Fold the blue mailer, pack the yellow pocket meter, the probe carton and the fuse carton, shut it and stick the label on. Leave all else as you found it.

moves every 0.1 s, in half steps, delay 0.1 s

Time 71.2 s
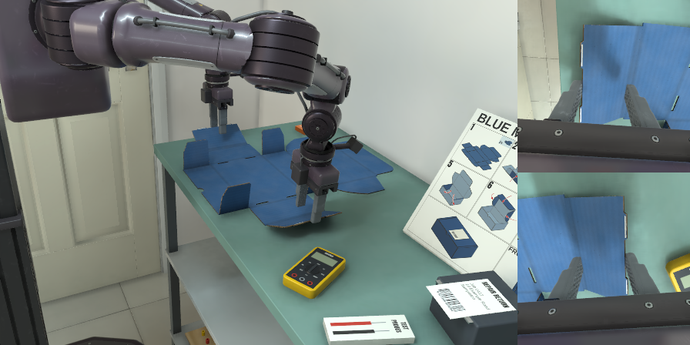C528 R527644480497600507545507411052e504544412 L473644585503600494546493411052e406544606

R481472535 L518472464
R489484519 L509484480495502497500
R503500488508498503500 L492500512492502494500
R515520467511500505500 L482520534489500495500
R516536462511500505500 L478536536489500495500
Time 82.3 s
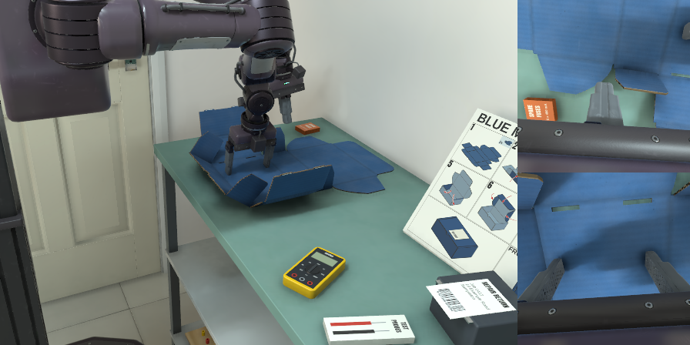C528 R494656544491598519589500545100e499548467 L524642580520598494413515453000e439546582

L505560493
L498520496
hold
hold
hold
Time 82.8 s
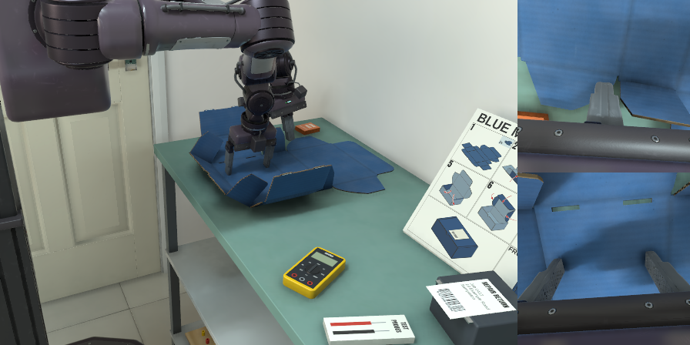C528 R494656544491598519589500545100e499548467 L524650580522598496414517453000e440551581

hold
L487500494
L479498488
L480488491e491486513
L481482492e493482510
L482476490
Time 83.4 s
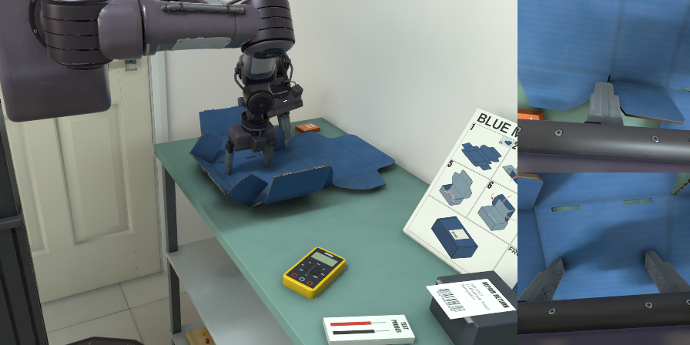C528 R494656544491598519589500545100e499548467 L521647578522597496414518453000e437547585

L481472489
L476470486
L470470484
L465474483
L465478481500500500500
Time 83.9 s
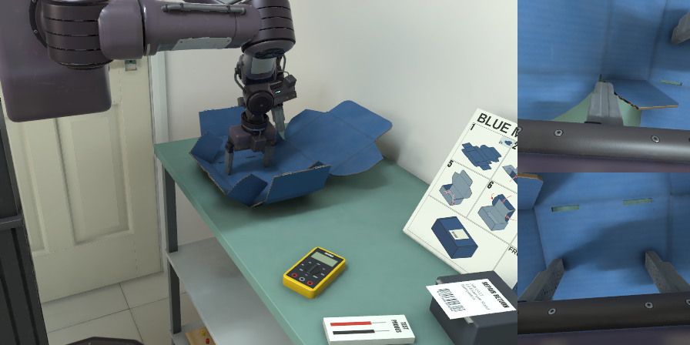C528 R494656544491598519589500546100e499548467 L515639574523597497414519452000e432542590

L463482480501500498500
L461488478501500498500
L463492477502500494500
L464496478504500491500
L464500478507498490500e477498516
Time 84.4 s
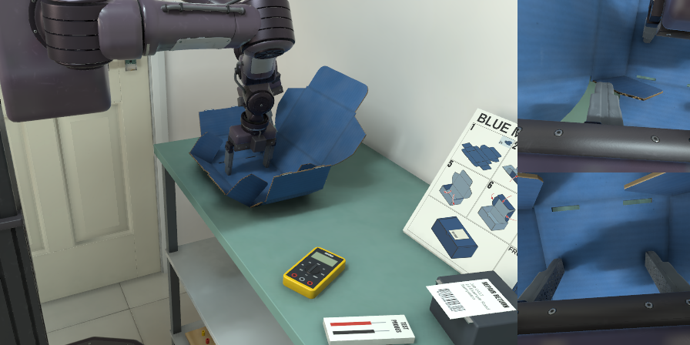C528 R494656544491598519589500546100e499548467 L507636570529596499416526453000e423540597

L467504477508498488500e482498512
L467508477507498486500e479500512
L466512479507498486500e482508512
L471514482505498489500
L476516486503498492500
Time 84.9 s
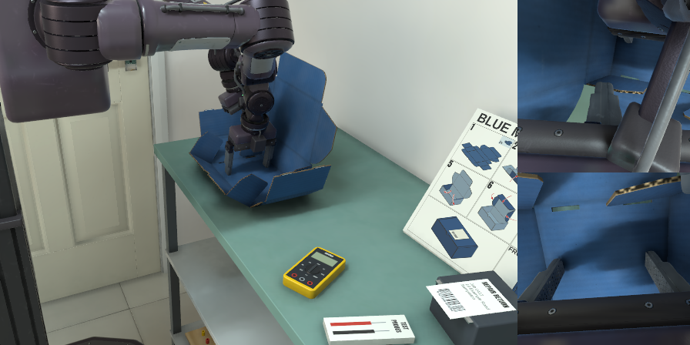C528 R494656544491598519589500546100e499548467 L498638564543590507422541453000e417541601

L484512491502500497500
hold
L495508497
hold
R498510496500500500460
R498486496500500500460
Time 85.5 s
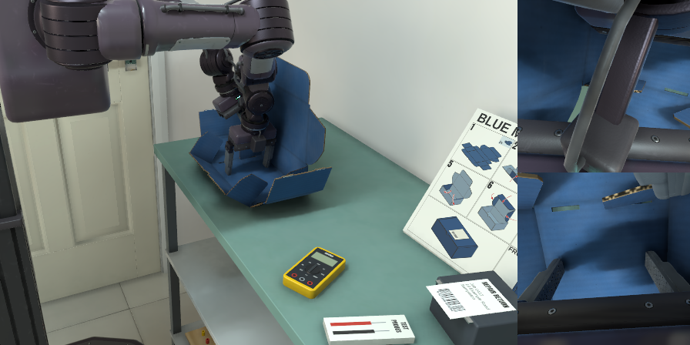C528 R494656544491598519589500546100e499548467 L497638564544589508423543453000e416541601

R499458494500500500460
R500430493498500499500e504454491
R499420484496500499500e503442488
R501416467494500498460
R503418449492500497460
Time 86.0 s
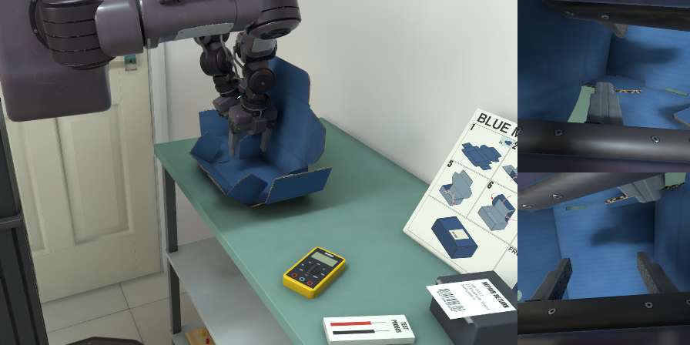C528 R495636539492598516589500545060e501536462 L497638564544589508422542453000e416541601

R502428433492500497460
R501442418491500496460
R503458407491498496500
R504474403491498496500e506468431
R504492399491500496500e503478436
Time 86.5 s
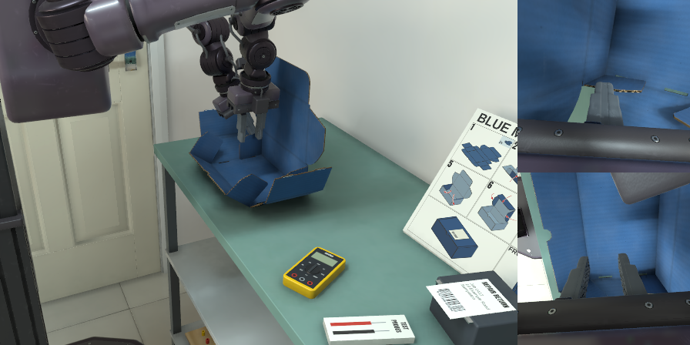C528 R496624515496600508589499546020e503524444 L497638564544589508422542453000e416541601

R506508400491500496500e503492439
R508528406489500495500e504506452
R512542419489500495500e504514469
R508530452
R503510485
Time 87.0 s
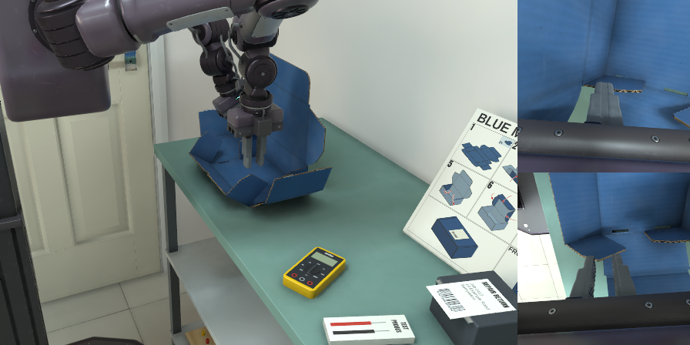C528 R499631496500600501589500546020e504525431 L497639564544590508422542453000e416541601

R498500499
hold
hold
hold
R498506499
R497514501
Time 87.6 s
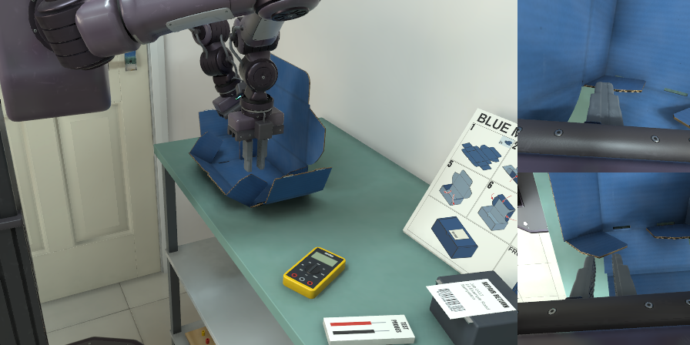C528 R498631496500600501589500546020e504525431 L497639564544590508422542453000e416541601

R497518501498502499500
R499516502
R508510506
R520506509
R524508511
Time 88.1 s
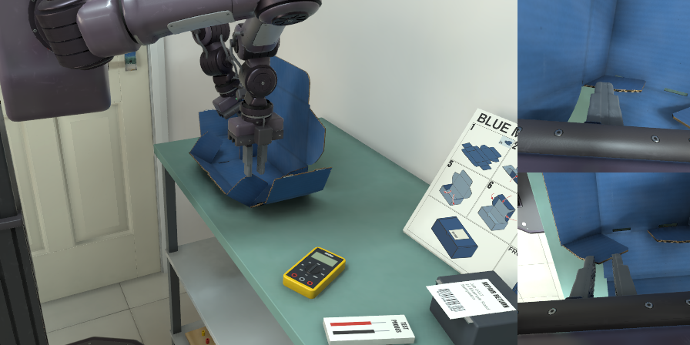C528 R500634497500600500589500545020e505527434 L497638564544589508423542453000e416541601

R524510511
R523512513
R521512515
R520514514
R519514515
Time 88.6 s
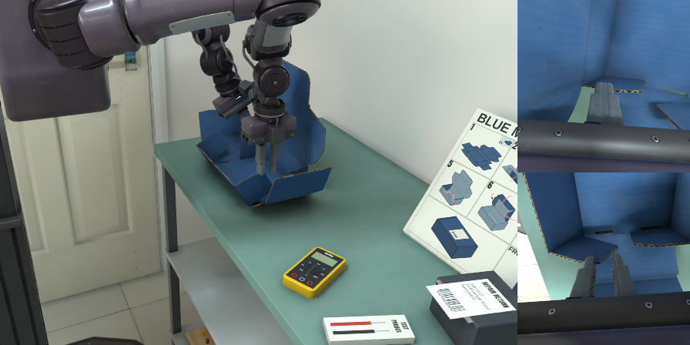C528 R507636502500600500589500545020e505528438 L497639564544589508422542453000e416541601

R517516514
R517518514e499508526
R515520513
R514520512500500500500
R509522511
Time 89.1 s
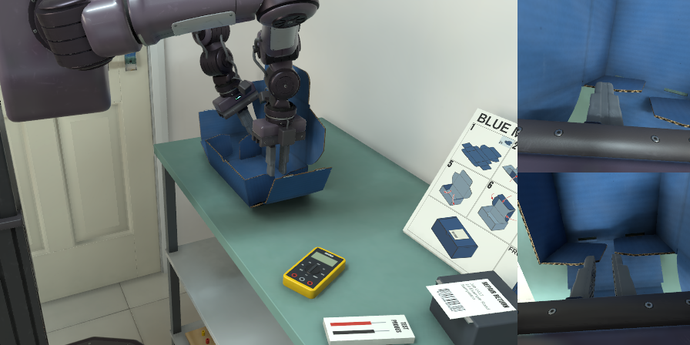C528 R513639506500600500589500545020e505530443 L497639564544589508422542453000e416541601

R505522506
hold
R497512498 L496506499
hold
hold
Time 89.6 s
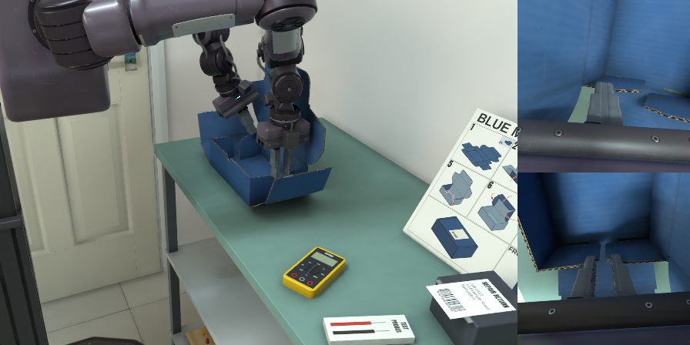C528 R514641507500600500589500545019e505531445 L497638564544589508423542453000e416541601

L485486494501500503540
L471464490501500503540
L450446492500500500540
L430442503497496501540
L433456520484478499540
